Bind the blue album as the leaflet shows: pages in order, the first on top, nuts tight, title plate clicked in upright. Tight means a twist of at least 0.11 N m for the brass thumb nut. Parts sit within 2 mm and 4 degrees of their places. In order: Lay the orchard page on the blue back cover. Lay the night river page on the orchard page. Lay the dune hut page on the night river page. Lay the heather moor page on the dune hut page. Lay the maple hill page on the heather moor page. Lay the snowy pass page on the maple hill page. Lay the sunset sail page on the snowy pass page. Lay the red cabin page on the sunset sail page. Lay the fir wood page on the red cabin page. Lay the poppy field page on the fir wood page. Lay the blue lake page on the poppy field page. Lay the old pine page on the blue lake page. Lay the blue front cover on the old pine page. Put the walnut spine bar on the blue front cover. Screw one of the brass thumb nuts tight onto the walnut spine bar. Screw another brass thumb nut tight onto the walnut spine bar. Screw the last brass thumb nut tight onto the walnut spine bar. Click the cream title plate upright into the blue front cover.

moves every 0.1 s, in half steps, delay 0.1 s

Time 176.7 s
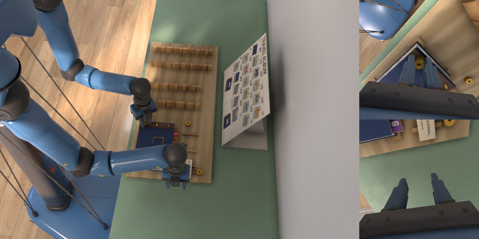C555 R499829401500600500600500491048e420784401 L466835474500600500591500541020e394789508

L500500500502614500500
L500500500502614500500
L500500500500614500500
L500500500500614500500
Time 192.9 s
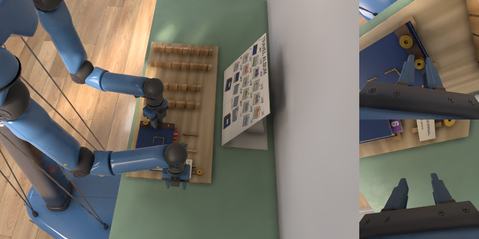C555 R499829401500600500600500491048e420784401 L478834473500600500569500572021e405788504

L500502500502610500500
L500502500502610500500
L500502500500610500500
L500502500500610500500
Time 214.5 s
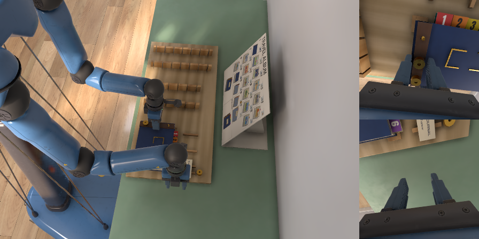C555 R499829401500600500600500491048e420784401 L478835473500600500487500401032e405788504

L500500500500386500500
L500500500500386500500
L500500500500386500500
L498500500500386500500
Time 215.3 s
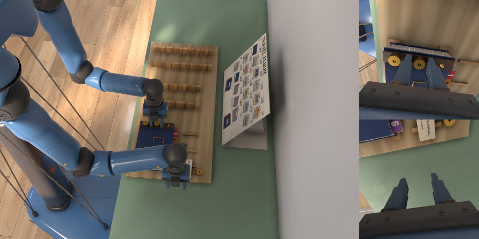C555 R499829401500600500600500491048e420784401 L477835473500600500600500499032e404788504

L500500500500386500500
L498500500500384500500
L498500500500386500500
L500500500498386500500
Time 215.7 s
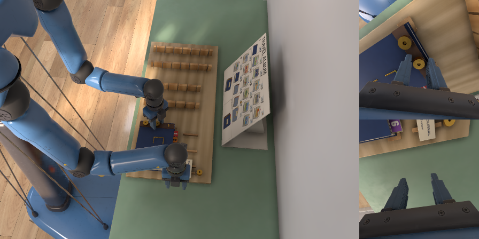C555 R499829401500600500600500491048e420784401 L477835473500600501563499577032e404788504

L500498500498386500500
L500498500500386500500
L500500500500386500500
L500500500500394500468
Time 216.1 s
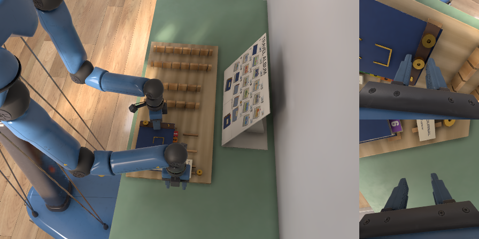C555 R499829401500600500600500491048e420784401 L477835473500600500481500598032e404788504

L500500500500434500500
L500500500500476500500
hold
hold
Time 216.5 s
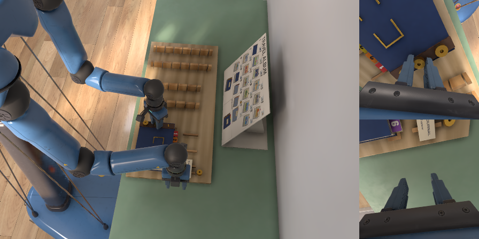C555 R499829401500600500600500491048e420784401 L478835473500600501435500576022e405788504

hold
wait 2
L498500500500546500500
L498500500500592500500
L498498500500608500500
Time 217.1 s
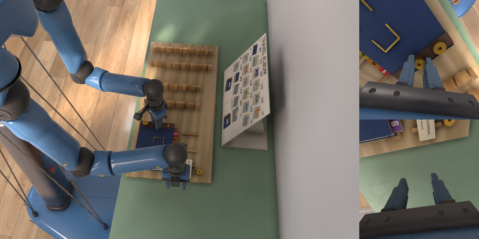C555 R499829401500600500600500491048e420784401 L478835473500600501455500589021e405788504

L498498500500608500500
L498498502500608500500
L498498502500610500500
L500498502502608500500
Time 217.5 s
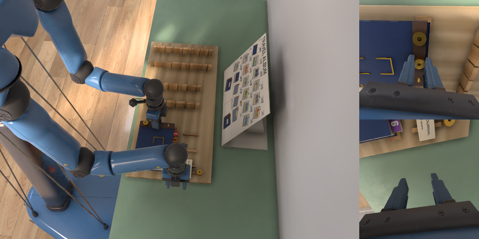C555 R499829401500600500600500491048e420784401 L478835473501600500526500597021e404788504

L500498502502608500500
L500498502500608500500
L500498502502608500500
L500498502502608500500
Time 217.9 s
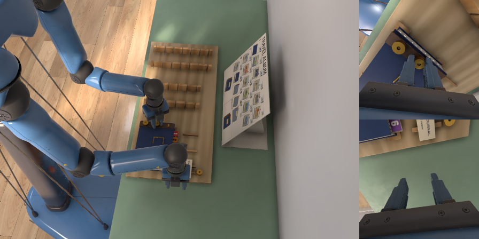C555 R499829401500600500600500491048e420784401 L478835473500600500593500536021e404788504

L500498502500610500500
L500498502500610500500
L500498502502608500500
L500498500502596500500
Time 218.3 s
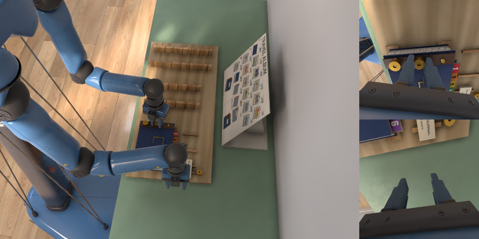C555 R499829401500600500600500491048e420784401 L478835474500600500593500464022e404788504

L498498498500582500500
L498498498500566500500
L498500500500552500500
L500500500500530500500
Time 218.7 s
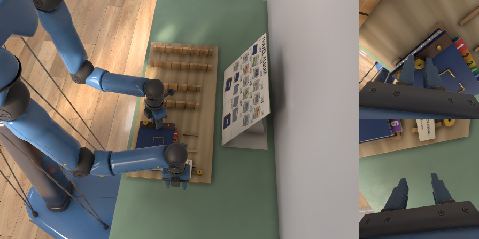C555 R499829401500600500600500491048e420784401 L478835473500600500555500417022e405788504

hold
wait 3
L500500500500502500512
hold
hold
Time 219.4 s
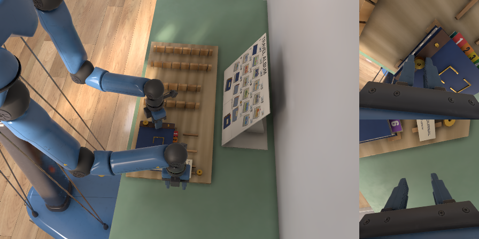C555 R499829401500600500600500491048e420784401 L478835473500600500544500410022e405788504

hold
hold
hold
R503500505500494500488 L500494502
R508500510500482500500 L500486502
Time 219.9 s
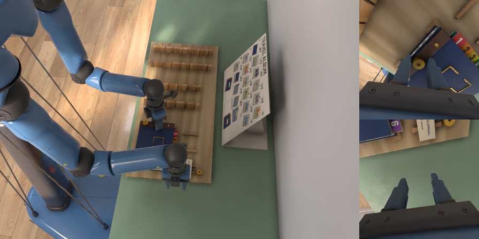C555 R499829401500600500600500491048e420784401 L478835473500600500543500410034e405788504

R517498517500466500500 L503480515
R528498525500448500500 L511474539
R534500535500430500500 L523476565
R541500542500418500500 L530482589
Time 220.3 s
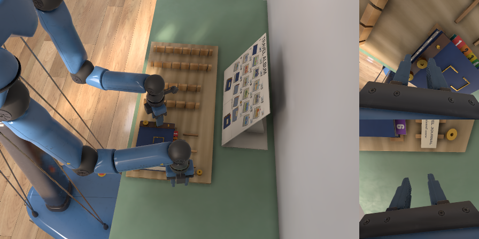C555 R502829405500600500599500517036e424782402 L479831477500600500543500410034e405788504

R545502545500412500500 L535490608500498500500
R547504545500408500500 L539494619
R545512545502410500500 L539496619502500500503
R541524542502416500500 L536496614
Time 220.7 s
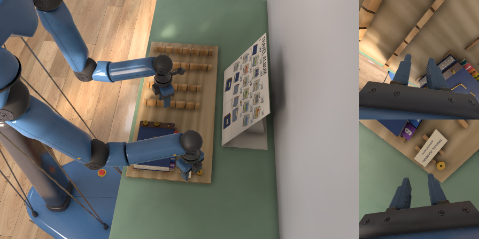C555 R512830415499600500566501575036e433778406 L486828500500600499544500410034e409788507

R534534535500428498500 L533496600
R527540527500444498500 L526496580
R517536517500462498500 L517498554
R507526507500482498500 L508498524500500498500
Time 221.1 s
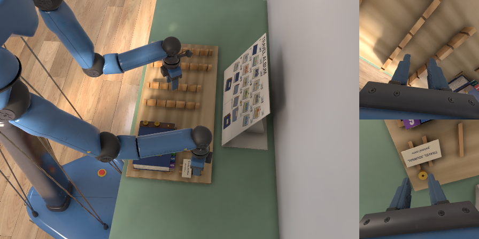C555 R519836422499600500521500598036e442772410 L493828521500600500544500410037e416786512

R502516502 L503498507
R500506500500500500500
hold
R500500500
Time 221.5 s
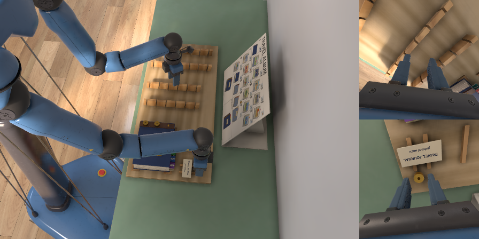C555 R521842424500600500509500600036e443771410 L494828526500600500544500410037e417786513

hold
hold
hold
R500506498
R500514498
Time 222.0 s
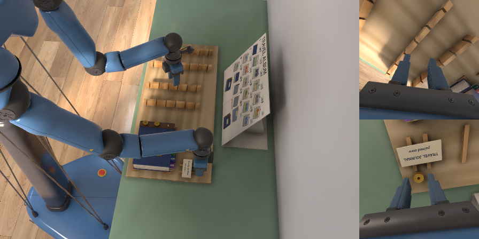C555 R521842424500600500509500600036e443771410 L495828526500600500544500410037e417786513

R498520500
R500522500
R500518500
R500510500500500500464
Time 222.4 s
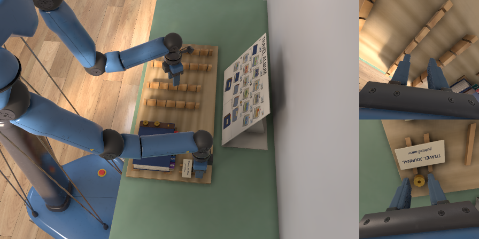C555 R521846424500600500509500600036e444770410 L494828526500600500544500410037e417786513

R500504500
hold
hold
hold
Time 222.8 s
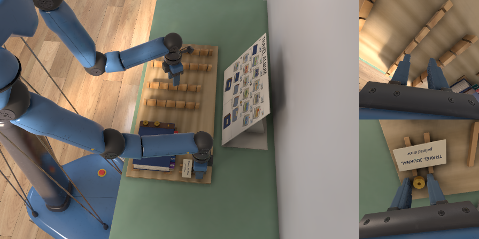C555 R521848424500600500509500600026e445770411 L494828526500600500544500410037e417786513

hold
R500498500
R500488500
R498474502500498500500
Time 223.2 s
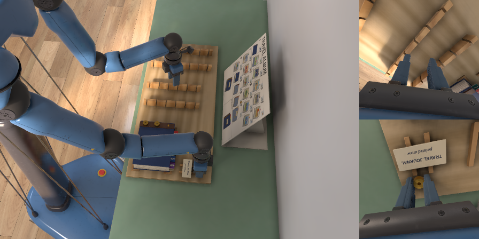C555 R521847424500600500509500600022e445770411 L494828526500600500544500410037e417786513

R495458505500490500500
R492446509500482500500
R487442514500470500500
R484444521500456500500
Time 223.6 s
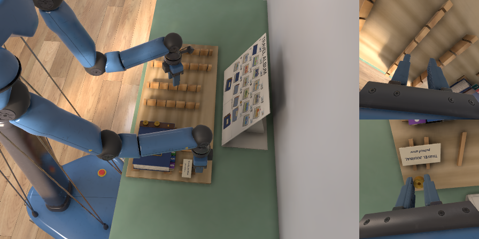C555 R520839425500600500501500600022e442772411 L495828526500600500544500410037e417786513

R480460529500444502500
R478476533500436502500
R475488538500428500500
R470496541500420500500
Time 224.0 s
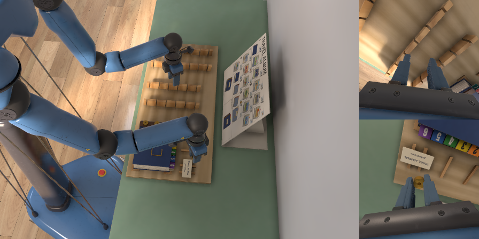C555 R516830431500600500461500592022e438774412 L494828526500600500544500410037e417786513

R468500543500412502500
R467498545502406500500
R465498548502404500500
R464500550500402500500
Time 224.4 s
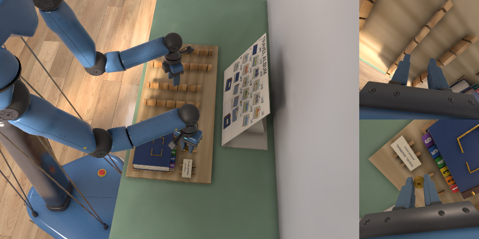C555 R509829440500600500412500548022e434777415 L494828526500600500544500410037e417786513

R464500550500400500500
R464500550500400500500
R467498549500400500500
R465498546500402500500
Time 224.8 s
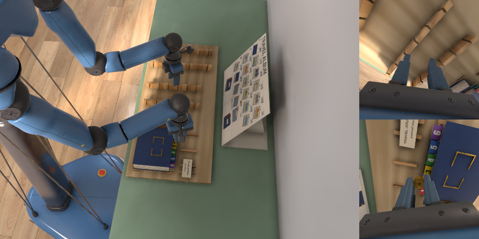C555 R500829453500600500407500464022e429778419 L494828526500600500544500410037e417786513

R467498547500408500500
R469498545500412500500
R470500539502418500500
R473500536502426502500
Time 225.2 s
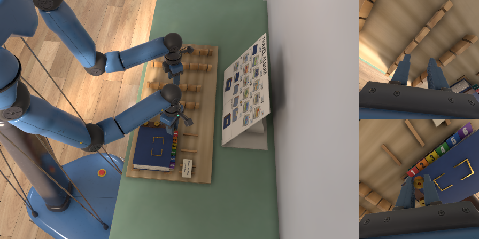C555 R494829462500600500446500416022e425779422 L494828526500600500544500410037e417786513

R478498533500436500500
R480498529500446500500
R484498521500458500500
R489498514500470500500
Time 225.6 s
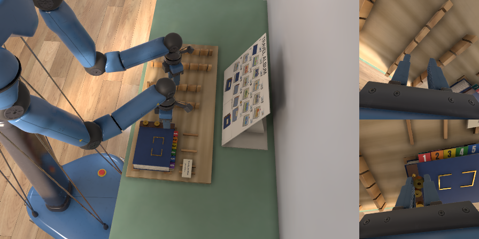C555 R488829470500600500498500400022e423779424 L494828526500600500544500410037e417786513

R495500507502482500500
R497500504502492500500
R498498502500498500500
hold
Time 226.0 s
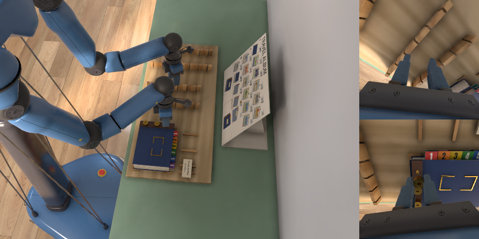C555 R487829472500600501510501400022e423779425 L494828526500600500544500410037e417786513

R500500500
hold
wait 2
R504498501
R510498502
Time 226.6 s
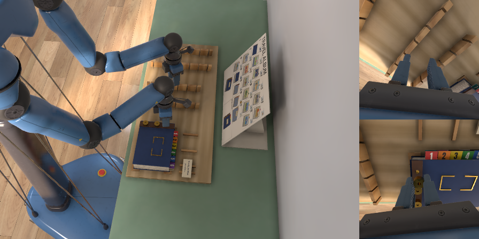C555 R487829472500600500510500400022e423779425 L494828526500600500544500410037e417786513

R512502502
R512506502
R508512501
R502516500
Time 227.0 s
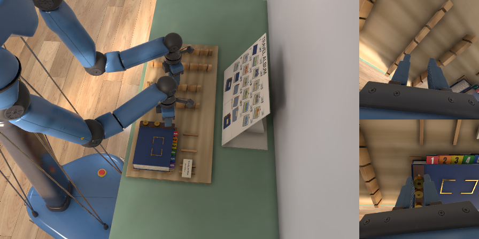C555 R490830472500600500510500400022e425778426 L495828526500600500544500410037e417786513

R498516500
R498518500
R500516500
R500510500
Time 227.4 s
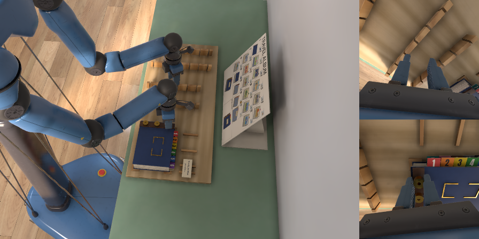C555 R490833472500600500510500400022e425778426 L494828526500600500544500410037e417786513

hold
hold
hold
R500504500500546500500
R498504500500594500500
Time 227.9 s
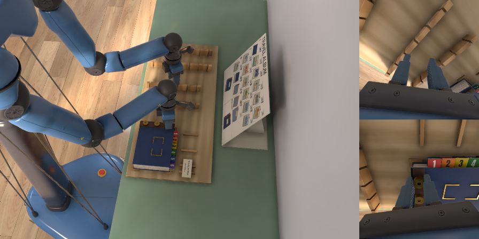C555 R490834472500600500504500400022e425778426 L494828526500600500544500410037e417786513

R498504500500608500500
R498504500500608500500
R498504500500610500500
R498502500500610502500
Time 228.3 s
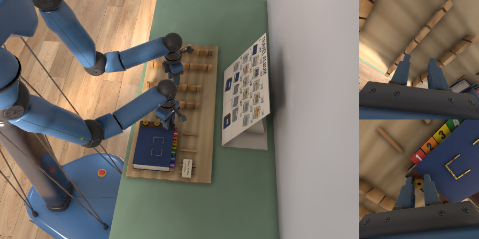C555 R490834472500600500430500429022e424778426 L494828526500600500544500410037e417786513

R498502500500610502500
R498502500500610500500
R498502500500610500500
R498502500500610502500
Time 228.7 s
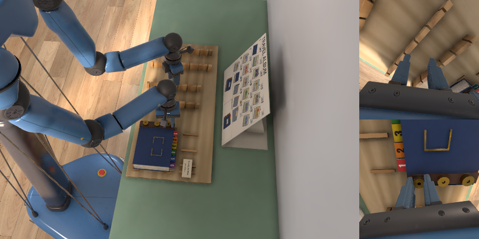C555 R490834472500600500400500494022e424778426 L494828526500600500544500410037e417786513

R498502500500610500500
R498502500500610500500
R500502500502610500500
R500502500500610500500
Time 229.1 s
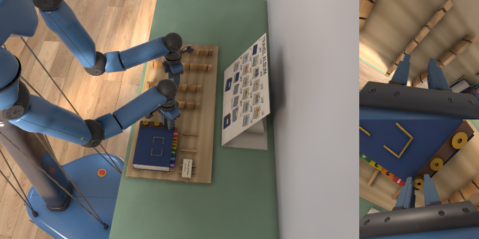C555 R490834472500600500438500578022e424778426 L494828526500600500544500410037e417786513

R500502500500608500500
R500502500502610500500
R500502500502610500500
R500500500500608500500
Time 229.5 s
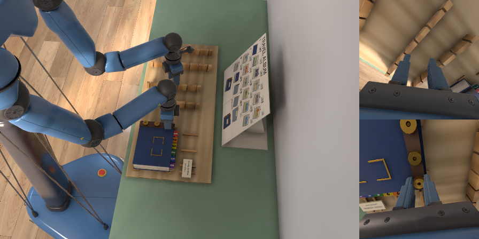C555 R490834472500600500517500599022e425778426 L494828526500600500544500410037e417786513

R500500500500608500500
R500500500502610500500
R500500500502610500500
R500500500500608500500
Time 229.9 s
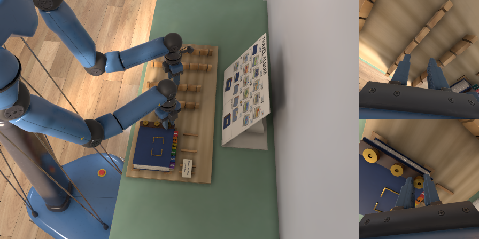C555 R490834472500600500585500553022e425778426 L494828526500600500544500410037e417786513

R500500500500608500500
R500500500500610500500
R500500500500610500500
R500500500500602500510
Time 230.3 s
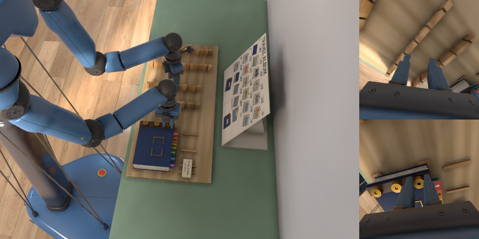C555 R490834472500600500596500472022e425778426 L494828526500600500544500410037e417786513

R500500500500562500500
R500500500500522500500
hold
hold
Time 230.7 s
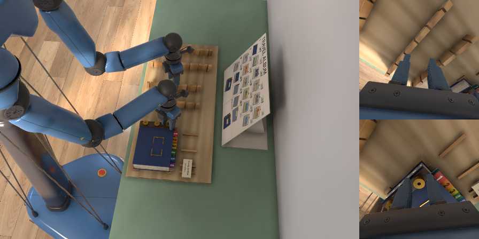C555 R490835472500600500578500437032e425778426 L494828526500600500544500410037e417786513

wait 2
R498498500500452500500
R498498500500402500500
R500500500500386500500
R500500500500386500500
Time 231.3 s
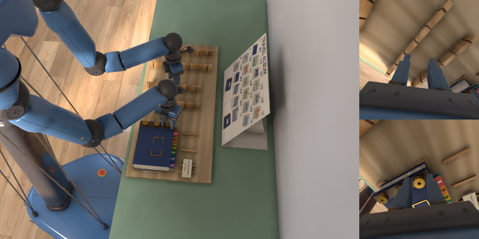C555 R490834472500600500591500460032e425778426 L494828526500600500544500410037e417786513

R500500500500386500500
R498500500500386500500
R498500500500386500500
R500500500500386500500
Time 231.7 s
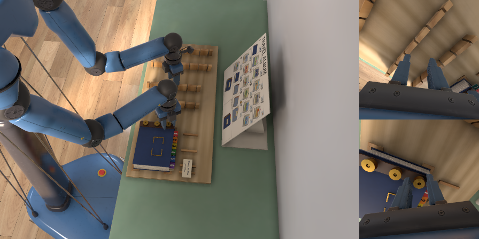C555 R489835472500600500584500554032e425778426 L494828526500600500544500410037e417786513

R500500500500386500500
R500498500500386500500
R500498500500386500500
R500500500500388500500
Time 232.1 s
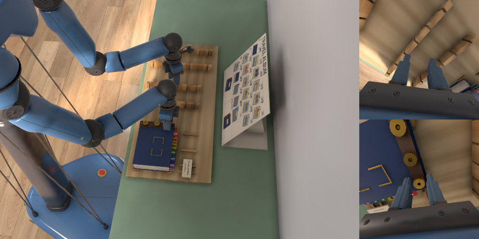C555 R489835472500600500511500599032e425778426 L494828526500600500544500410037e417786513

R498500500500386500500
R498500498500386500500
R500500498500386500500
R500500500500386500500
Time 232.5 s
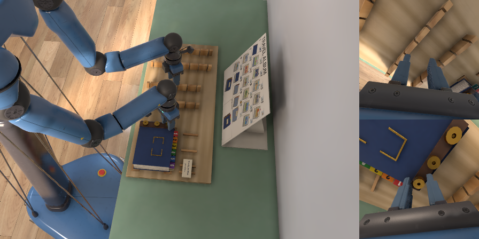C555 R489835472500600500431500572032e424778426 L494828526500600500544500410037e417786513

R500498500500386500500
R500498500500386500500
R500500500500386500500
R500500500500386500500
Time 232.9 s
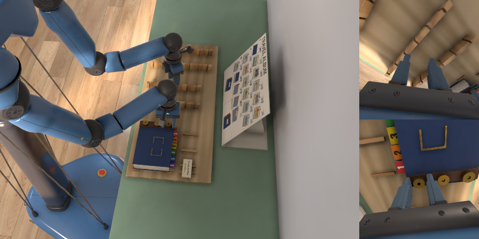C555 R490834472500600500400500492032e425778426 L494828526500600500544500410037e417786513

R500500500500386500500
R500500500500386500500
R500498500500386498500
R500498500500386498500
